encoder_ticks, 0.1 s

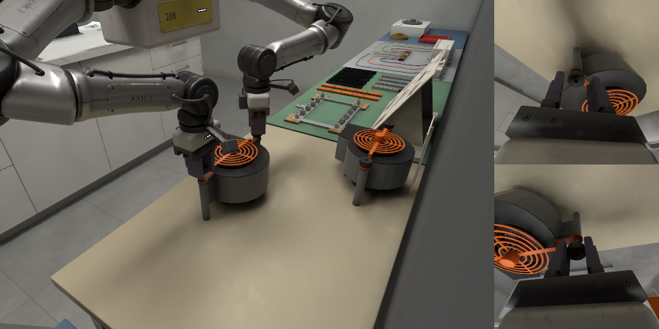R joints 63 63 -98 135 58 -76 -102, 311 -257 150, 0 0 -100, -4 -100 0, 27. L joints 68 14 -102 118 -117 86 145, 315 -21 155, 0 0 -100, 61 -79 0, 41. Torso joints 502. Base. Camera 711 -693 535, -45 71 -54, 85 53 -1
2761,2767,930,3580,2704,1178,893,27,2826,2208,890,3388,722,3023,3696,41,502,0,0,2048

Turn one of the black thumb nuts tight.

2751,2762,926,3570,2692,1186,893,0,2811,2208,879,3373,703,3011,3690,41,502,0,0,2048
